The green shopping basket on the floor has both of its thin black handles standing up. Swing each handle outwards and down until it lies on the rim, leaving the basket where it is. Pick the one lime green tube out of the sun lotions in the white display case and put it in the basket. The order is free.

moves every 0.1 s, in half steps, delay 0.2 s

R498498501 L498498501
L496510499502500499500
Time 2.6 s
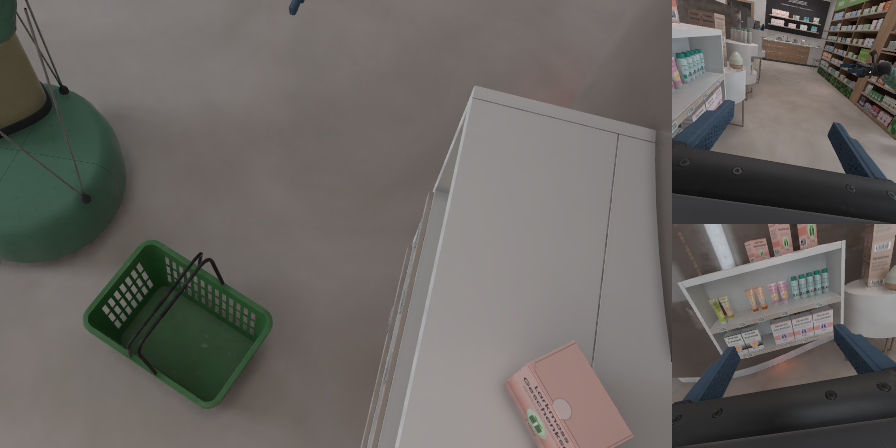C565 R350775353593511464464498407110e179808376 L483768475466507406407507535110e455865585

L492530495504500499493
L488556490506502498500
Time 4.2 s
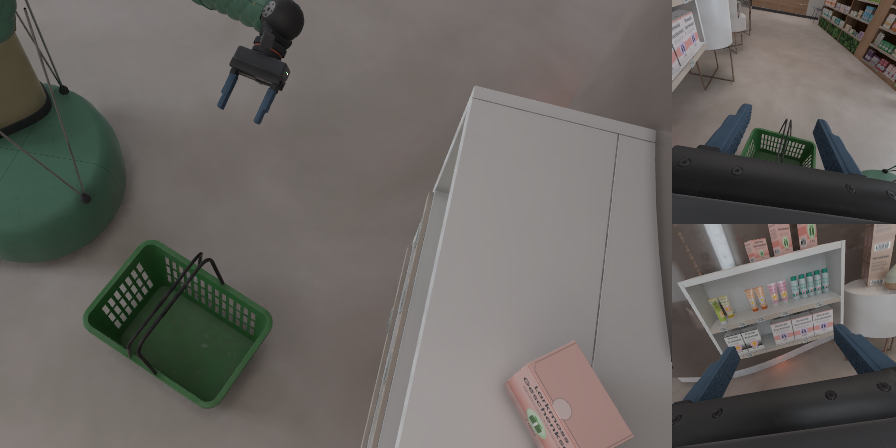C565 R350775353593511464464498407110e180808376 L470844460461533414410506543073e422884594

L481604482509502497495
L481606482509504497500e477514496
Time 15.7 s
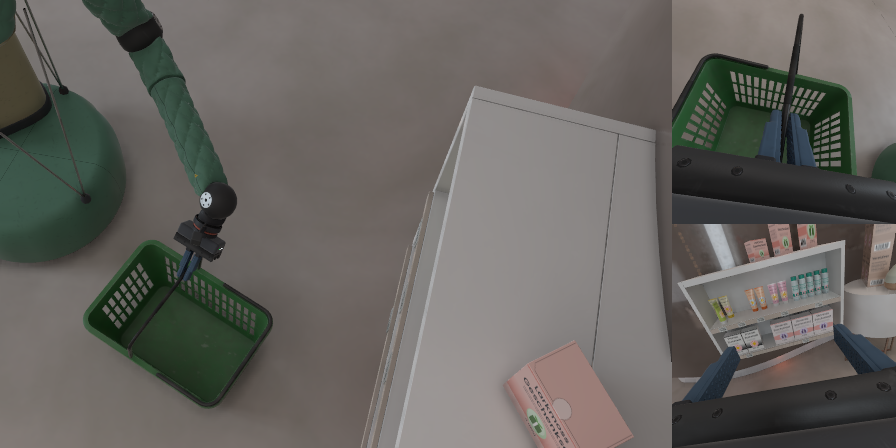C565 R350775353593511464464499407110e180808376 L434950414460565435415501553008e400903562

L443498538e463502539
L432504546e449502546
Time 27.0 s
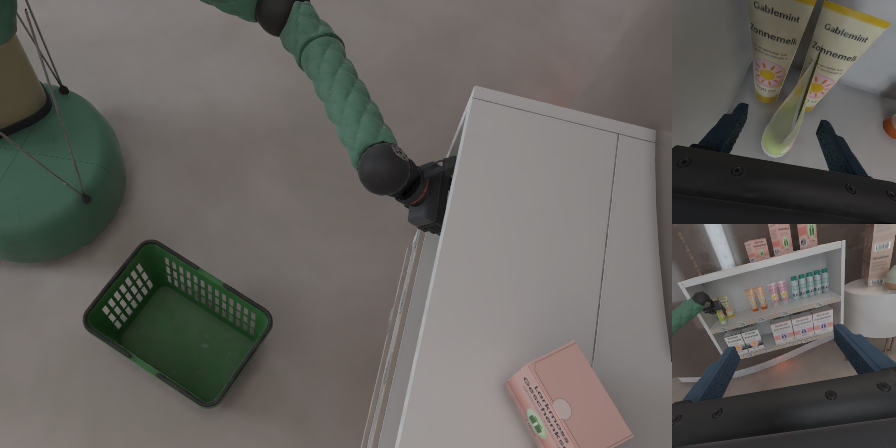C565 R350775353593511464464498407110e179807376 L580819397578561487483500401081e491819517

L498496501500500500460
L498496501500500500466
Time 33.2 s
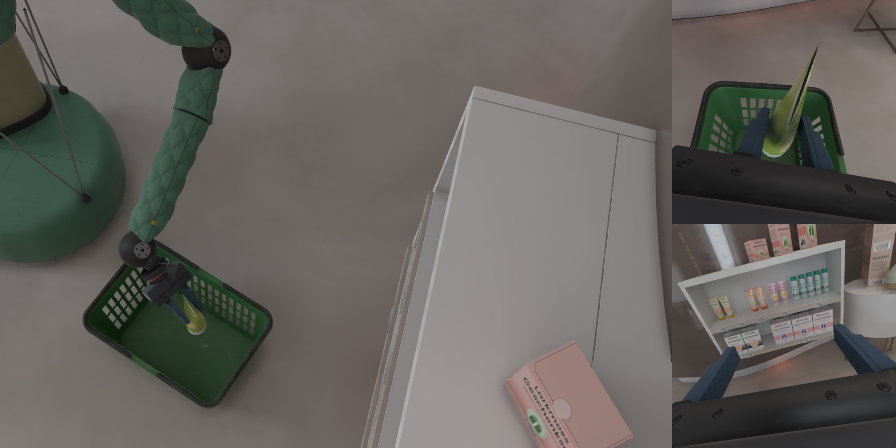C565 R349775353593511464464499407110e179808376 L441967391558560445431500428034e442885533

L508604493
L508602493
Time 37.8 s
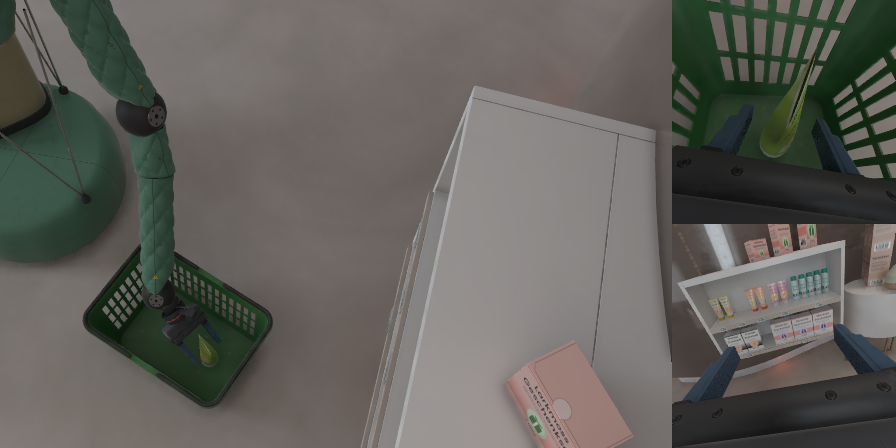C565 R350775352593511464464499407110e180808376 L444999388558560444431500428070e411896502

L475440524
L477434523
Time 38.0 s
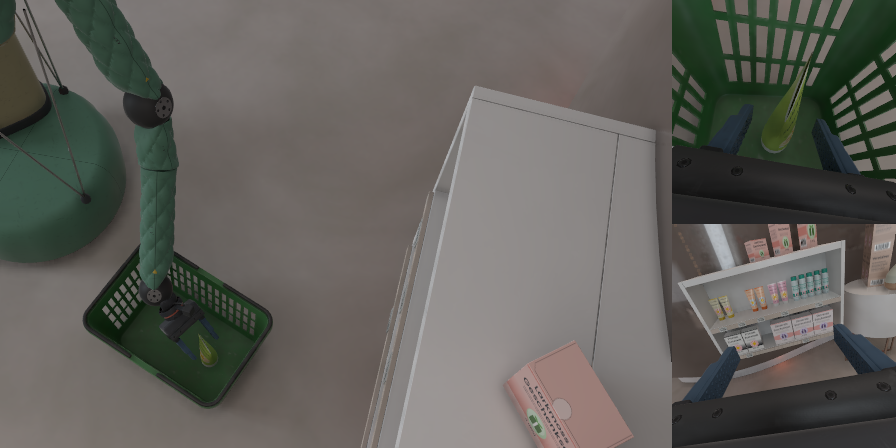C565 R350775353593511464464498407110e180808376 L441999390558560444431500428070e415896510

L478428523
L482418519
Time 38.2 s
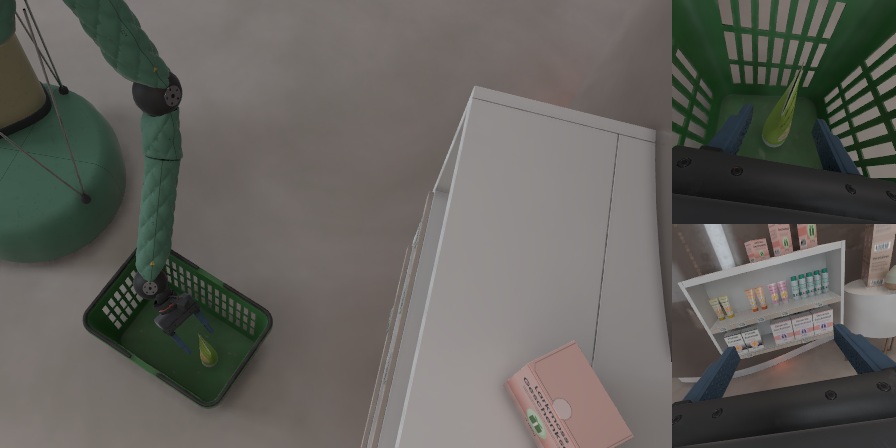C565 R349775353593511464464498407110e180808376 L439999393558560445431500428070e419896518

L483406519
L486396516
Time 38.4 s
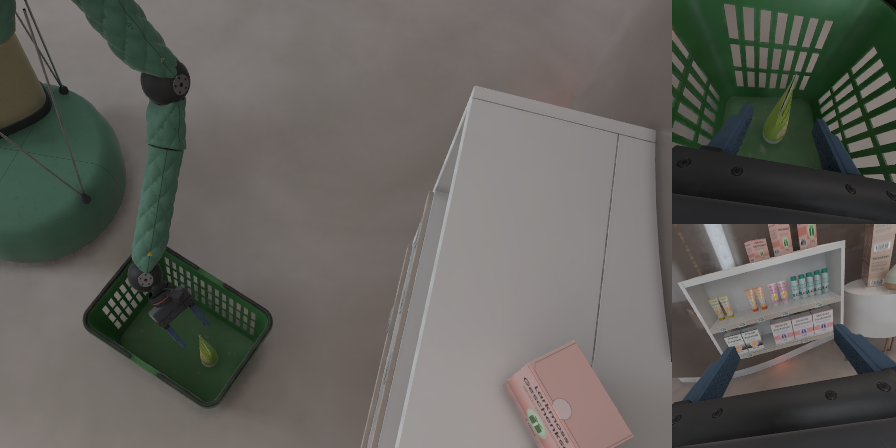C565 R350775353593511464464499407110e180808376 L436999396558560445431500428070e424895525

L486396516
L486392514
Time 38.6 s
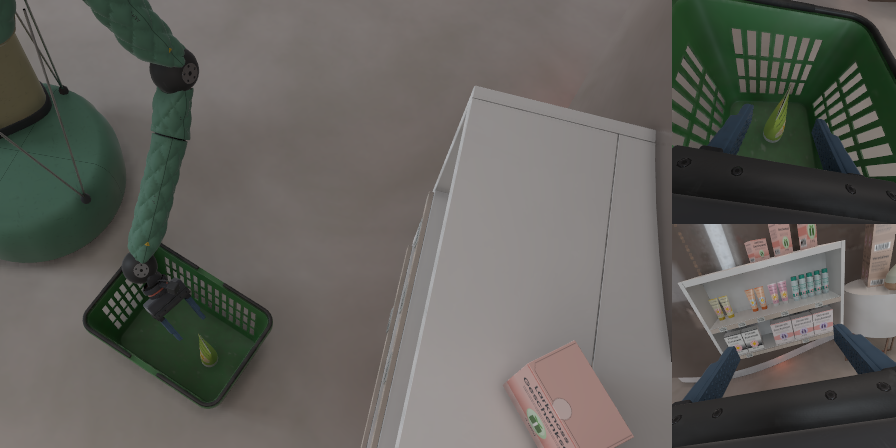C565 R350775353593511464464498407110e180808376 L435993397557560444431500428070e428893532

L488392513e543476531
L488398513
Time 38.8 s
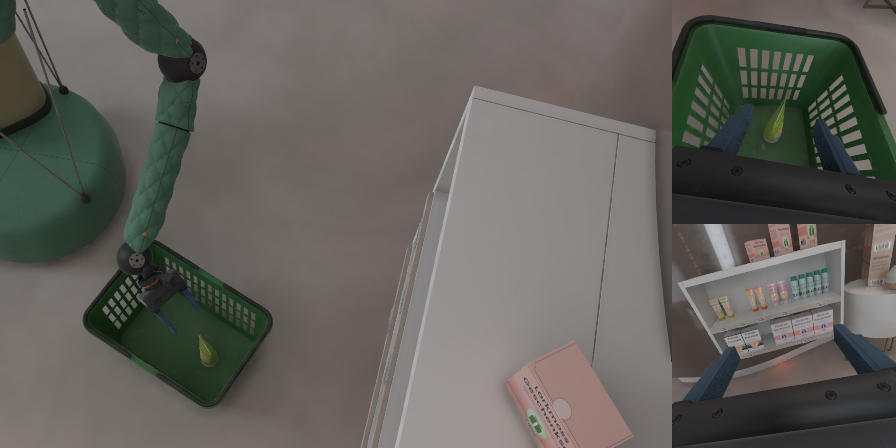C565 R350775353593511464464498407110e180808376 L433982399557560444431500428070e433891537

L489410510
L490428508
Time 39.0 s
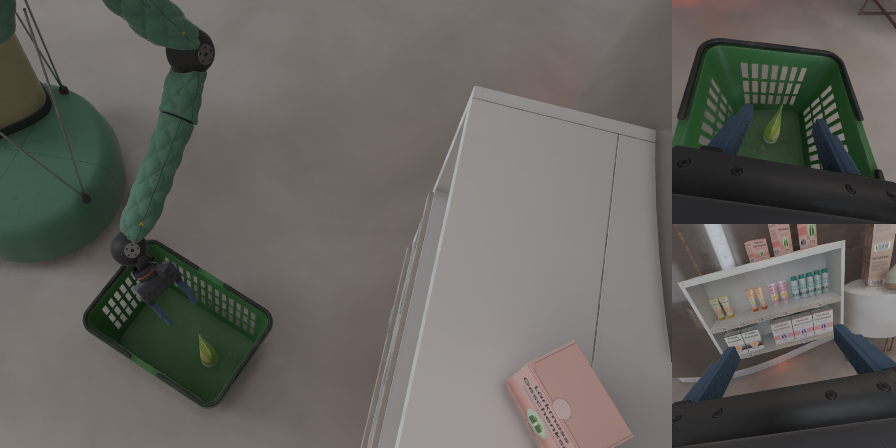C565 R350775353593511464464499407110e180808376 L432971400557560444430500428070e438888540

L494452506
L497476503
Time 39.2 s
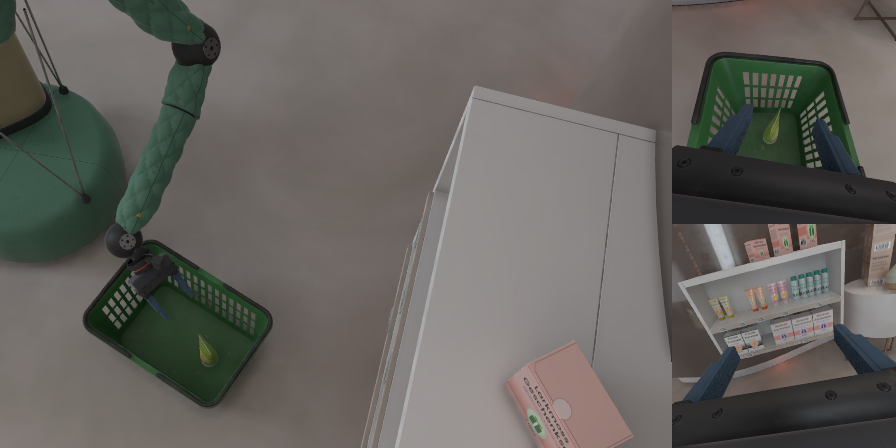C565 R350775353593511464464498407110e179808376 L431963401557560444430500428070e440887543

hold
hold
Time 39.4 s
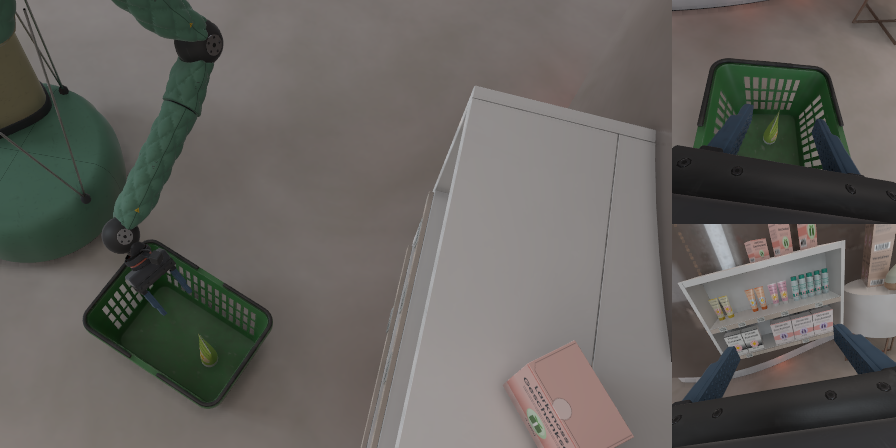C565 R350775353593511464464499407110e179808376 L430960401558560444430500428070e441886543

L501496502
L501496502
hold
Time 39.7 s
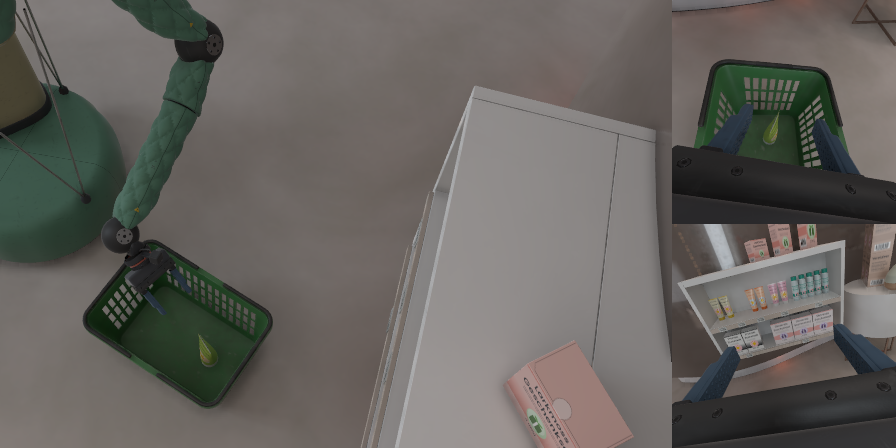C565 R350775353593511464464499407110e180808376 L430960401558560444431500428070e441886543

hold
hold
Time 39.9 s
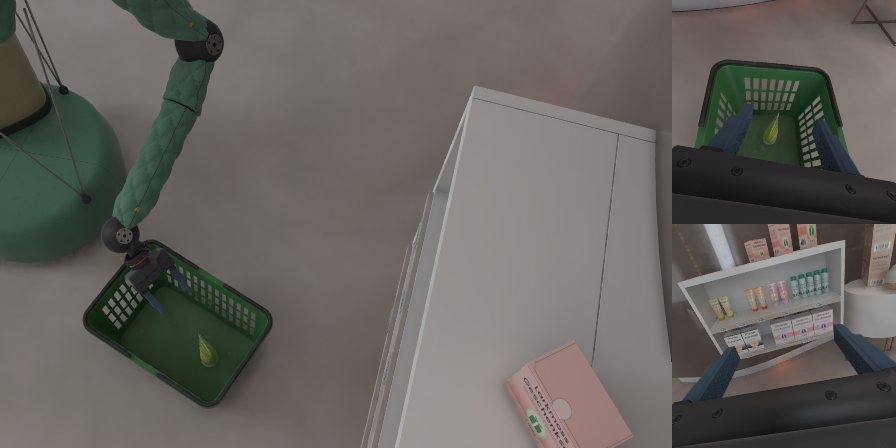C565 R350775353593511464464499407110e179808376 L430960401558560444431500428070e441886544

hold
hold
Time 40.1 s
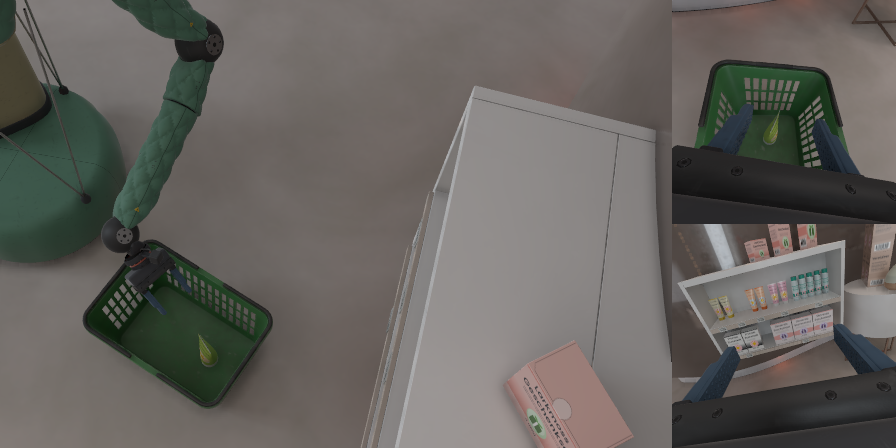C565 R350775353593511464464499407110e179808376 L430960401558560444431500428070e441886544

hold
hold
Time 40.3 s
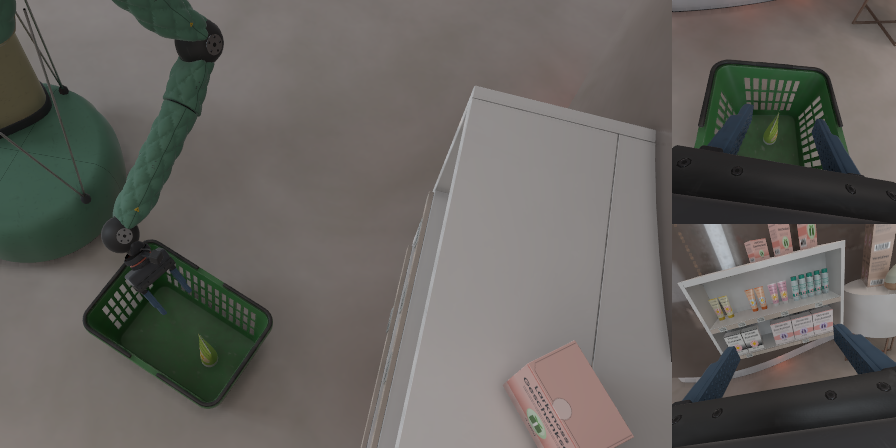C565 R350775353593511464464499407110e179808376 L430960401558560444431500428070e441886543

hold
hold
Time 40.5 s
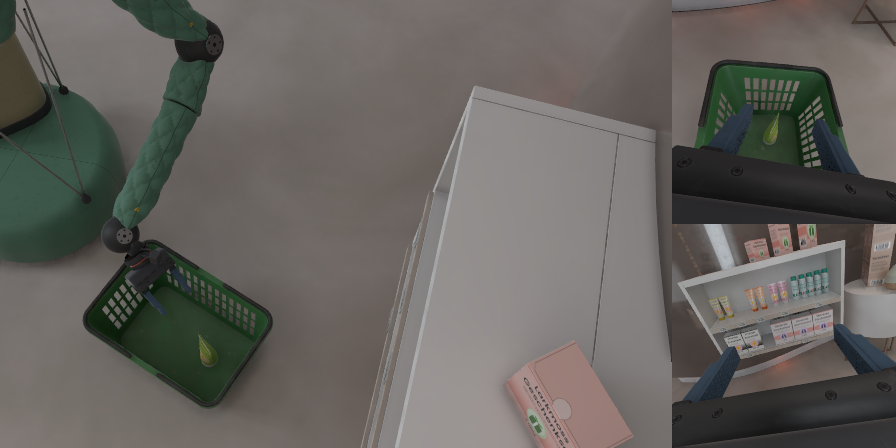C565 R350775353593511464464499407110e179808376 L430960401558560444431500428070e441886543

done
